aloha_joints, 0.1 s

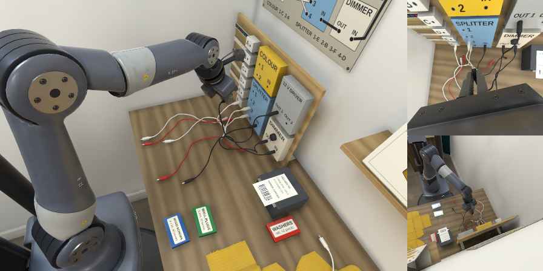R joints -29 22 80 -5 51 11, 533 249 241, 44 17 -88, 35 -94 0, 10. Torso joints 429. Base. Camera 267 -258 719, 24 61 -76, 94 -33 2
[-0.515, 0.376, 1.394, -0.094, 0.883, 0.195, 0.09, 0.429, 0.000, 0.000, 0.000]

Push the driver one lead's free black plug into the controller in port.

[-0.507, 0.480, 1.180, -0.223, 1.026, 0.463, 0.00, 0.429, 0.000, 0.000, 0.000]
